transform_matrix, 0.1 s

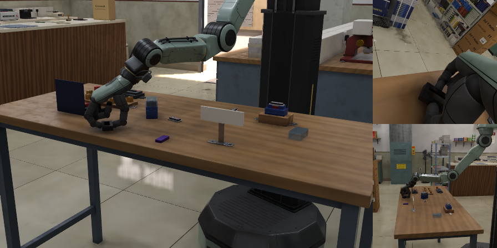R 805 10 4, 3 -2 -100, 86 -50 4, 14, tips 22 33 129, 24 78 131, 8 52 82, -13 48 73. Base. Camera 1446 1113 403, -63 -72 -29, -75 66 1
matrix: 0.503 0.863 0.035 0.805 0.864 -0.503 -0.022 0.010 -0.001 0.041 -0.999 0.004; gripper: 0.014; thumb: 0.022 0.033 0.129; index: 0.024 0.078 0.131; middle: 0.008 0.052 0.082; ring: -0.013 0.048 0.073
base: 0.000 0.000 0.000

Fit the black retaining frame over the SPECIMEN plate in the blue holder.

matrix: 0.503 0.864 0.035 0.804 0.864 -0.502 -0.022 0.010 -0.001 0.042 -0.999 0.013; gripper: 0.000; thumb: 0.023 0.042 0.125; index: 0.025 0.066 0.126; middle: 0.008 0.052 0.079; ring: -0.013 0.049 0.071
base: 0.000 0.000 -0.001
